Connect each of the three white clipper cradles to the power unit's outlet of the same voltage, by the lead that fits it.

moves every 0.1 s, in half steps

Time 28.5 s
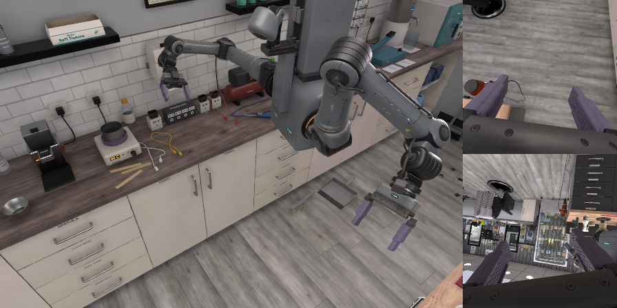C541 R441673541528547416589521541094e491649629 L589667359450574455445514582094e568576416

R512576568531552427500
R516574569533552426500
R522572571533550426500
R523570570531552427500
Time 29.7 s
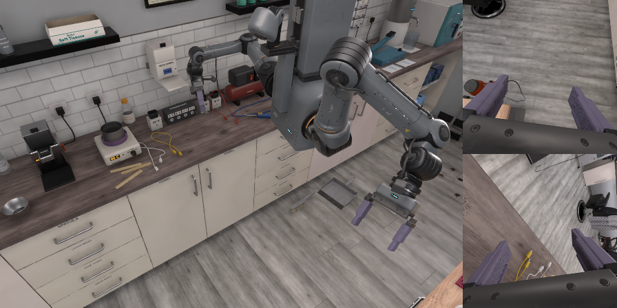C541 R463711586518566427498426432094e524649645 L589667359450574455445513582094e568576416

R543526554526546450500e534478505
R541522553526544454500e534474507
R542520551525542457500e531472504
R539514548524540461500e528472500
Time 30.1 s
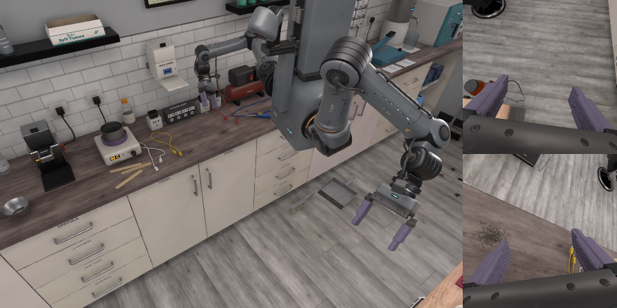C541 R472715597519573434451449429094e531643646 L589667359450574455445514583094e568576416

R537512544523538464500e525472499
R533508539522536466500e521476499
R532506535521532471500e518476498
R529504534518528474500e516478498
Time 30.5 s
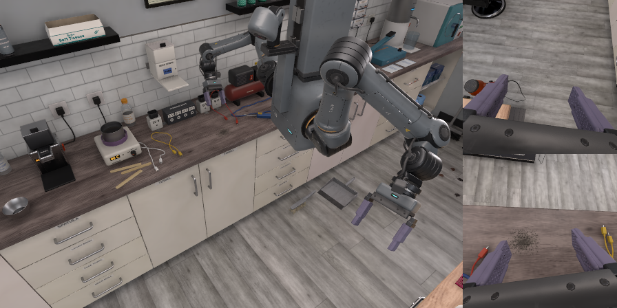C541 R480717605521578441424475440094e536637646 L589667359450574455445514582094e568576416

R527502528517526477500e514480497
R524502525516524479500e511478496
R520502520513520483500
R515500518510516488500
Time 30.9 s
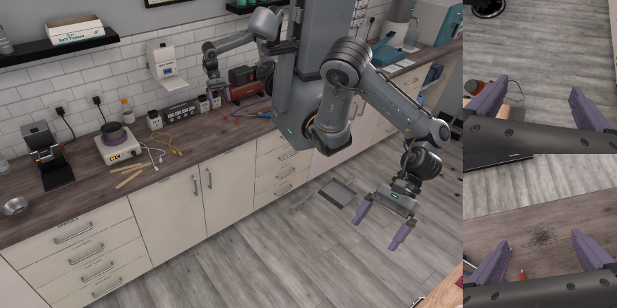C541 R485717611523581446412493453094e539633645 L589667359450574455445514582094e568576416

R514500514509514490500
R510500511505510492500
R506500506504506494500
Re499492498
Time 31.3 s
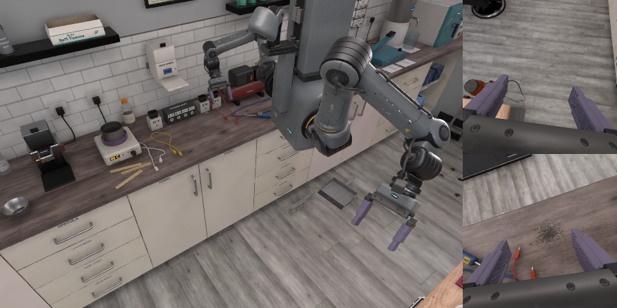C541 R487717613524582448409500459094e540632645 L589667359450574455445514582094e568576416

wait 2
R500500500
hold
R499502504
R501504508e497492497
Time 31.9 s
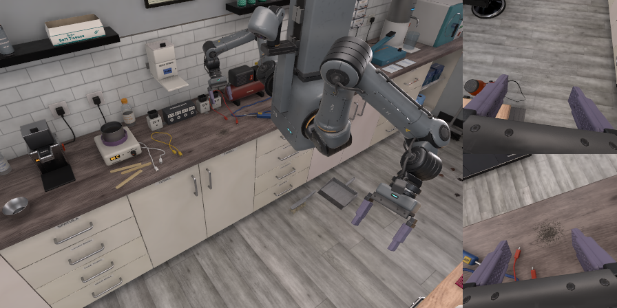C541 R487717613524582448409500458094e540631645 L589667359450574455445514582094e568576416

R502512516e496482495
R504520528e490488495
R507532538503500501460e493496498
R509548543505500502460e494502500
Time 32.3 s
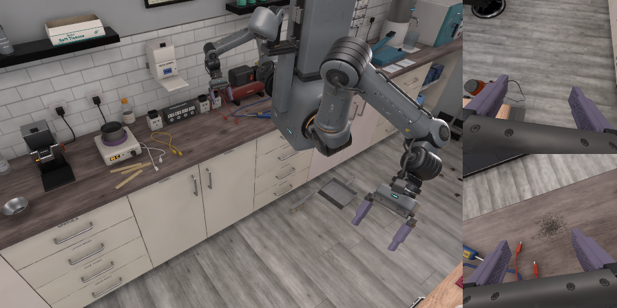C541 R488722619523582448409500459094e538629644 L589667359450574455445514582094e568576416

R511564547505500502460
R508578550508500504500
R503582554508500504500
R498572552506500504460
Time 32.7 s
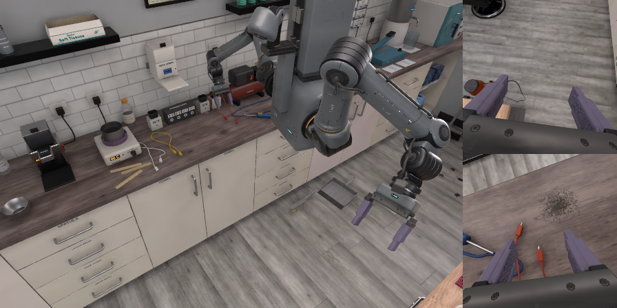C541 R490738630522585452409500458065e534633645 L589667359450574455445514582094e568576416

R495560544505500502464
R495548534
R495538521503500501500
R500526511
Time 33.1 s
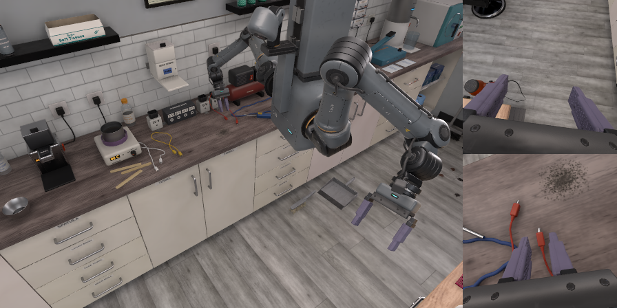C541 R489749637521586454409500458029e528639645 L589667359450574455445514582094e568576416

R501514502
hold
R500500500
hold
hold
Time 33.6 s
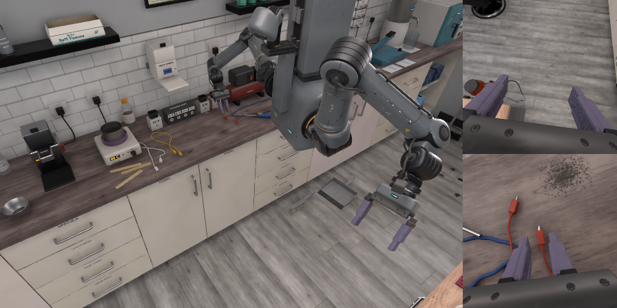C541 R489751638521586454409500458029e528640645 L589667359450574455445514582094e568576416

R500506500
R501514497
R502524495
R502530495500498500500
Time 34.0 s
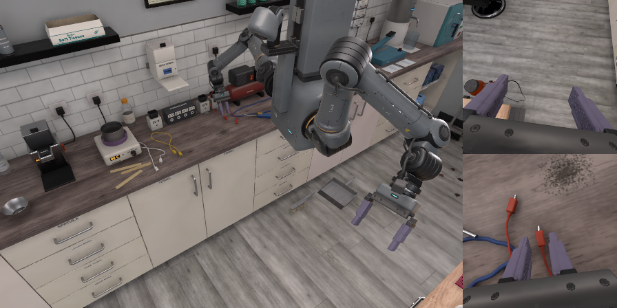C541 R489755637521586454409500458029e527641645 L589667359450574455445514582094e568576416

R502528495
R502522495
R503516497
R501512497
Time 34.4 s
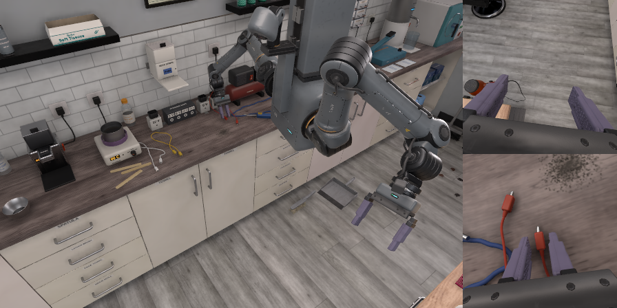C541 R490759636521586454409500458029e525644645 L589667359450574455445514582094e568576416

hold
hold
R500500500500500500471
hold
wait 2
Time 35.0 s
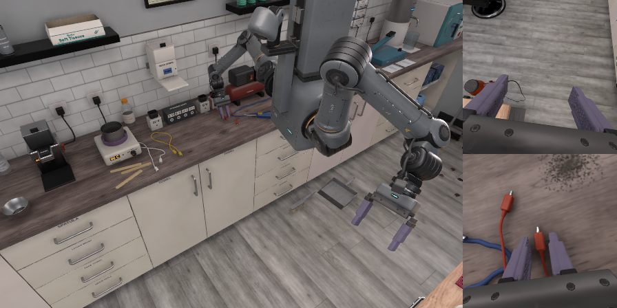C541 R490760636521586454409500458029e525644645 L589667359450574455445514582094e568576416

hold
hold
hold
hold
R502492499
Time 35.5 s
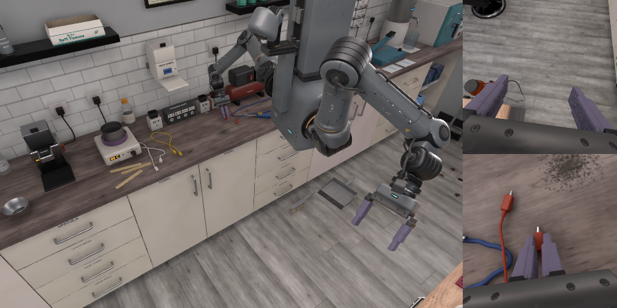C541 R490760636521586454409500458013e525644645 L589667359450574455445514582094e568576416

R501482497
R500472489501492502500
R501468480503480501500
R498474477503462501500
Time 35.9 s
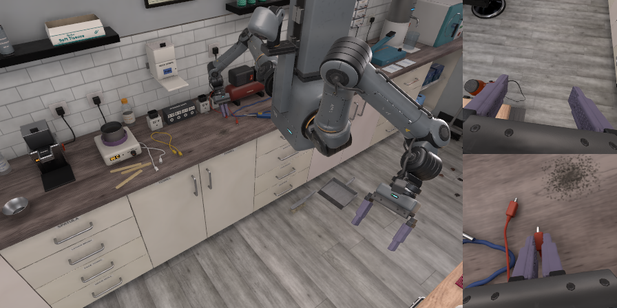C541 R490754634524587457413500451013e527641645 L589667359450574455445514582094e568576416

R494484479503444503500
R489492481503432503500
R486496484504426505500
R482498485504426505500
